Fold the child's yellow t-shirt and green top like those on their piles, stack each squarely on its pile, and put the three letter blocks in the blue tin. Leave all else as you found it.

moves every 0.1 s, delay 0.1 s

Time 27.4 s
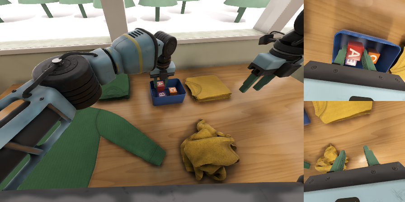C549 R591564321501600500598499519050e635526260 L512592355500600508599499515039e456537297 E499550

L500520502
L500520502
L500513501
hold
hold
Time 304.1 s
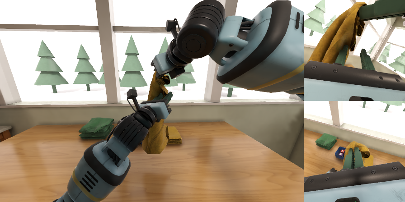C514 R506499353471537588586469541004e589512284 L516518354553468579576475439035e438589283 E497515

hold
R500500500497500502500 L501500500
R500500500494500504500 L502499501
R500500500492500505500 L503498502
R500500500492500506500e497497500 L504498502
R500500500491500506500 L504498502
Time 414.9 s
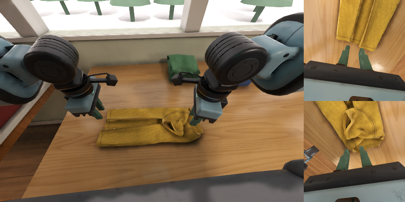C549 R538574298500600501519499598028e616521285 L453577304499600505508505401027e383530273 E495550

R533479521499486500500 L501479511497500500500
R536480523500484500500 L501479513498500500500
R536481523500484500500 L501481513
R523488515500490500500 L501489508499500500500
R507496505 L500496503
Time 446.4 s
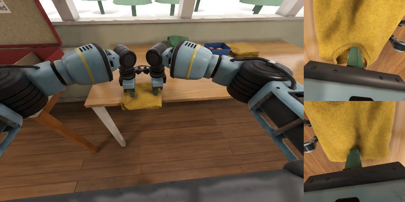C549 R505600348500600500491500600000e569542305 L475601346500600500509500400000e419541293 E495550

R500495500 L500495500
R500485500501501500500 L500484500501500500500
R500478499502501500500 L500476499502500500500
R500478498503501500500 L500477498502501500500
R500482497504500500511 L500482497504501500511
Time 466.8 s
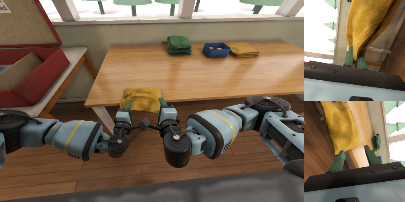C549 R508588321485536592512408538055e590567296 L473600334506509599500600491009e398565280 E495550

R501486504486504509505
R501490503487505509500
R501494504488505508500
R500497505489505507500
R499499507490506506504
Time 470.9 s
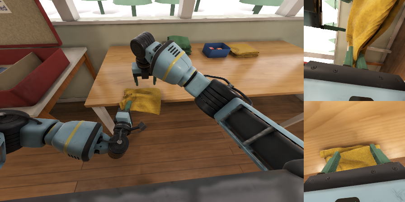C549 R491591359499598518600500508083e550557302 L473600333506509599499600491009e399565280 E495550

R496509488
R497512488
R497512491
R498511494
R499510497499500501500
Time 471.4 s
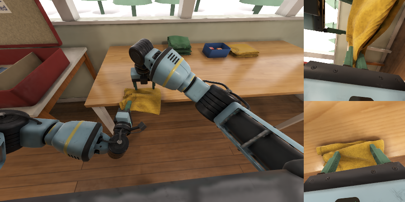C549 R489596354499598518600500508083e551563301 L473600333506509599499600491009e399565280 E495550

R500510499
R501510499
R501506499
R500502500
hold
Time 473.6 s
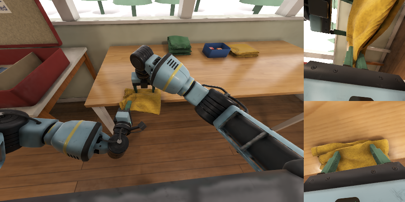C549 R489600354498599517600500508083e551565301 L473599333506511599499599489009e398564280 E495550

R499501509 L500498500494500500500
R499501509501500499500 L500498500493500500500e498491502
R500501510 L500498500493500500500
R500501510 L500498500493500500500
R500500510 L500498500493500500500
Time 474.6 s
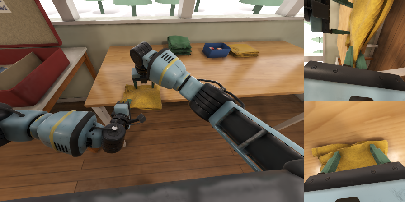C549 R489600363499599517600499508083e545559301 L473597333506534594499594466008e396557281 E495550

hold
hold
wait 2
B505500500
B517501501
R501502502500501500500 B532501501
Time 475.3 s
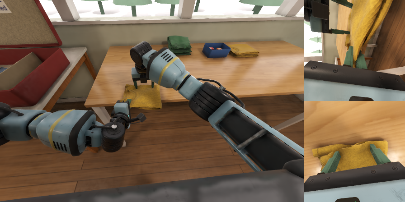C549 R488599363499598517600499508083e544559303 L473596333506534594498594466008e395557283 E495550

B543501501
B547502501
B541502501
B527501501
B510500501
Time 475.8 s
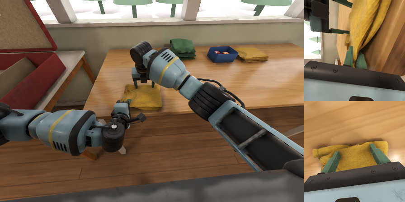C550 R489600363499599517600500507083e545558301 L473597332506535594499594465008e396556281 E495550

hold
R500500498
hold
hold
hold
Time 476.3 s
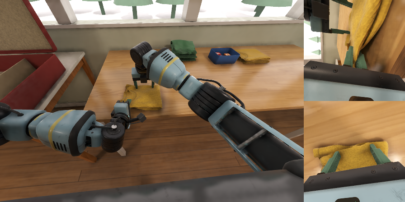C549 R489600363499598517600499507083e545559301 L473597333506534594499594466008e395557281 E495550

hold
hold
R500500500 L500500500500500500510
R500500500
hold
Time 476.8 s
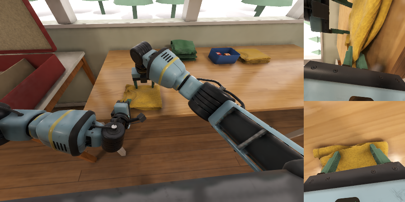C549 R489600363499598517600499507083e545559301 L473597333506534594499594466019e395557281 E495550

L500499499
L500499499500500500503
L500499498
L500500496
L499500492
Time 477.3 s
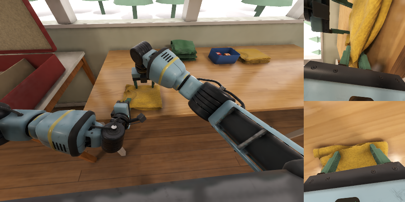C549 R489600363499598517600499507083e545559301 L473596332506534594498594466022e395557281 E495550

L499500489
L499500485
L499501483
L499501482
L499500481e500502500
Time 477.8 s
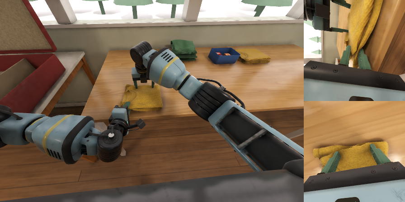C549 R489600363499598517600499507083e545559301 L473596325506534594499594466022e395558280 E495550

L499500482
L499500484500500500503
L499501487
L499500490
R500498500 L499499493499500500500
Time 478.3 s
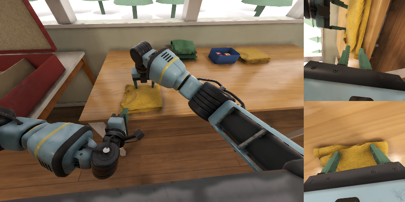C549 R489600363499598517600499507083e545559301 L472596316506534594498594466025e395561279 E495550

R500494500500500500497 L498497496497499500500
R500488500 L496493497495499500500
R500484499 L495490497492499500500
R500481498 L494488497490499501500
R501480498 L494486497488498501503e494481501
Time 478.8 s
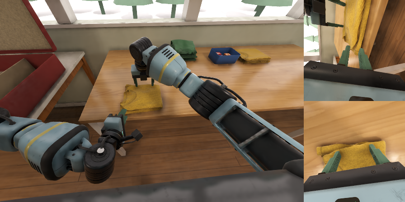C549 R489595363499598517600499507080e545556301 L470593313505541591499591459025e393558279 E495550

R502482498 L493485497487498500500e493478500
R502485498500500500497 L493485497486498500500
R502487498500499500500 L492486497486498501500
R504487497499498500500 L493486497486499501500
R506488495499497500500 L494488497486499500500
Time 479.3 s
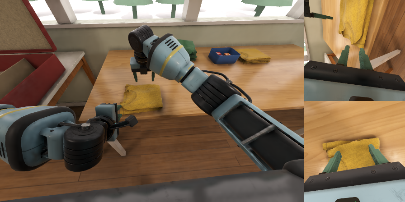C549 R490585361499598517600499508077e546552303 L466585311501564577499577436028e388546278 E495550

R507488494499495499497 L494490497487498500500
R509489494499494499500 L494492498488498500500
R511488493499493499500 L495493500488499500500
R512489492498492499500e517494503 L496494502488499500500
R513489491498491499496e520490504 L496493503488499500500
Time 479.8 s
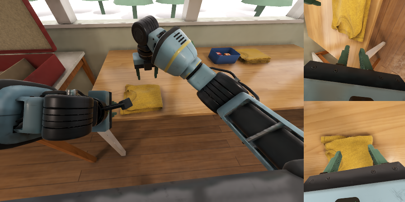C549 R494579358499599516598498518074e551552304 L463580310499579561501561421028e386541277 E495550

R515489491498490499500e522490503 L496494504488499500500
R516490490497490499500e523490502 L496494505489499499500
R518490489497489499500e524490502 L496494506489499499500
R519491488497487499496e526490501 L496494507488499500500
R520490487497486499500e527488500 L497494509488499500500
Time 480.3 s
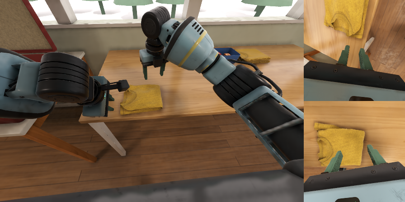C549 R503573353498599512593498536070e563547305 L461577313499591542503542409028e386538277 E495550

R522491486497486499500e528487499 L497495510488499499500
R523491486497485499500e528485498 L497496511489498499500
R523492486497485498496e529481496 L497496512489498499500
R524492485496484498500e528479495 L497496513488499499500
R526492484496483499500e529481493 L497497513488499500500
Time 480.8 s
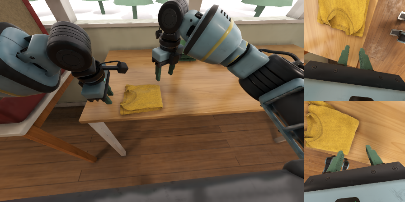C549 R516568345499600506578497563062e582536304 L459574319499598518506518402028e390536280 E495550

R527493484496482499500e531481490 L498498514488499500500
R526494484496483498500e525482491 L498498513489499499500
R516497490498490499500e514489495 L499500508493499499500
R505499497499497500497
R500499500499500500497
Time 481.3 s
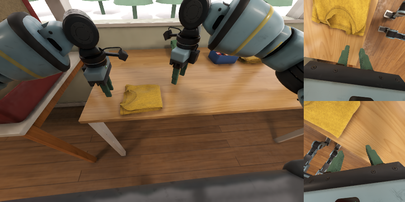C549 R527565337500600500558500581062e593529300 L458572325500600499507499400028e396535283 E495550

hold
hold
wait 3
R500500499 L500500499
hold
hold
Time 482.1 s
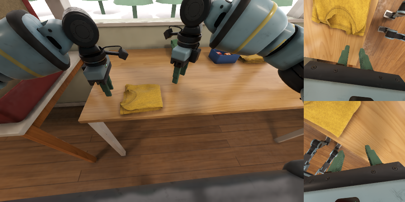C549 R527564337500600500559500581059e593529300 L458572325500600500508500400028e395535283 E495550

hold
B504500500
B516500499
B531500499
R500503504500500500500 B544499498
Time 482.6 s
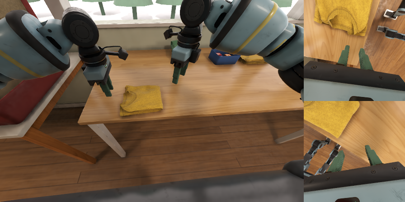C549 R527564337500600500559500581059e593529301 L458572325500600500508500400028e395535284 E495550

B551499498
L500501501 B551499498
B543500499
B529500499
B512500499
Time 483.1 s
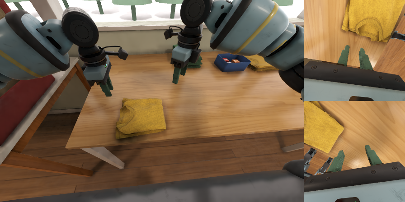C550 R528565337500600500559500581059e593529298 L458572324500600499508499400028e396535282 E495550

hold
hold
hold
hold
hold
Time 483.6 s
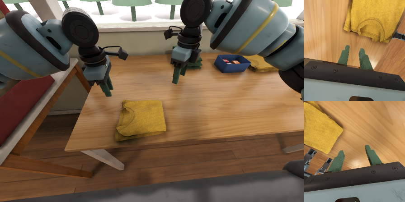C549 R527564337500600500559500581059e593529300 L458572324500600500507500400028e395535283 E495550

hold
hold
hold
R486502496500494503497 L499503501500500498500
R472504492500488505500 L498506502500500495500
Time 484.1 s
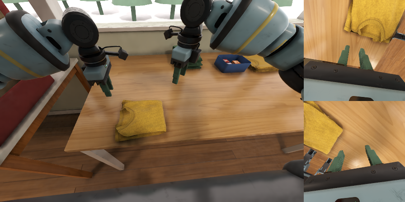C549 R525565336498600500556501583056e592529300 L458572325501600500507500400028e395535282 E495550

R466506490501486506496 L497508502501500493500
R467506490501487506492 L497509502501500493500
R470507491501488506500 L497510502501500493500
R470507491501488506496 L497510503501500492500
R470508491501488505500e488504503 L497511503501500491500
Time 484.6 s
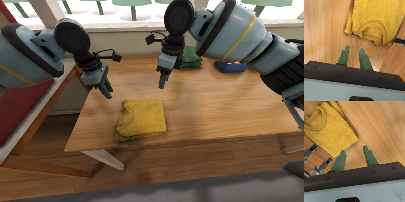C549 R508568331487599500533505594044e584534303 L456578326515599501508500400028e389541279 E495550

R471508492501489505496 L497511503500500491500
R473508493501489505500 L496511503500500491500
R475509493501490505496 L496511504501500490497
R475509493501491505500 L496512504501500490500
R476509494501491505500 L496512503501500491500
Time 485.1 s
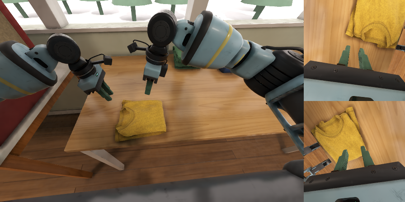C549 R494573327479598498515505599036e578536304 L455583328531595502507500400025e384546274 E495550

R477510495502491505500 L496511503501500491500
R478511494502492505496 L497510503501499491500
R478511494501493504500 L497510503501499491500
R479512495501493504500 L496510503501500491500
R480513496502493504500 L496510503501500492500
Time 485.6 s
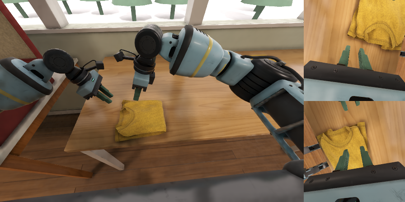C549 R481579324471596497498503600032e570543305 L453589329548588504508500400025e379554268 E495550

R481514496502493504496e491507500 L497508502501500493500
R482515496502494504500 L497507502501500494500
R482515496502494504500 L498506502500500495500
R483516496502495504500 L499504501500500497500
R485514497502496503500
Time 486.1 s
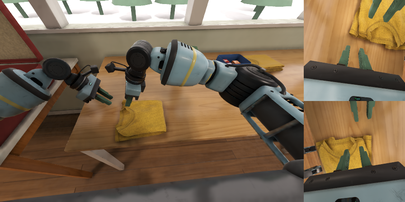C549 R471587322464593496486498599028e565548305 L451593331557582505508500400025e377558265 E495550

R491509499502497502500
R498503500501499501497
R501500500500500500497
R500499500500500500497
hold
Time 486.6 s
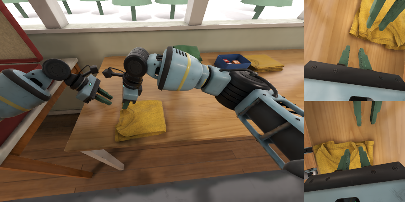C549 R468589321463593497483497599025e564550305 L451593330557582505508500400025e377558264 E495550

R500500500
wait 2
R499505500
R498510500
R497514500
R496515499500501500500
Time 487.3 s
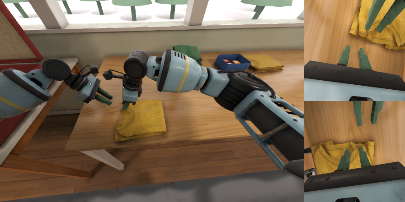C549 R467593321463593497484497599025e563552305 L451593330557582505508500400025e377558264 E495550

R497514499
R498511499
R499506500
R499502500
hold
